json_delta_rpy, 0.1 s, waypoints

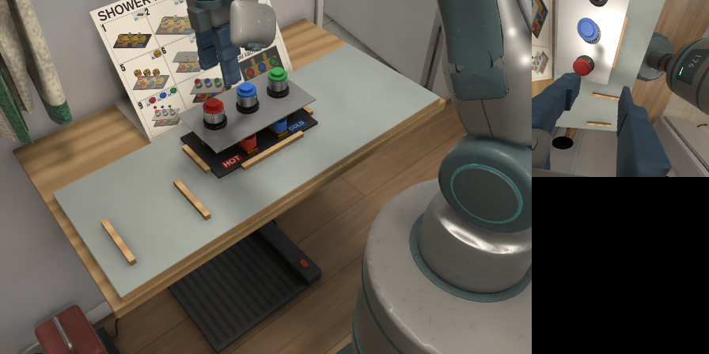R 491 110 252, -16 0 -99, -99 -3 16, 60. Camera -152 469 773, 57 -38 -73, -58 -81 -4

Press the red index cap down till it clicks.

{"arm": {"position": {"x": -5.9, "y": 0.0, "z": 2.1}, "rotation": {"roll": 0.0, "pitch": 0.8, "yaw": -0.2}}}
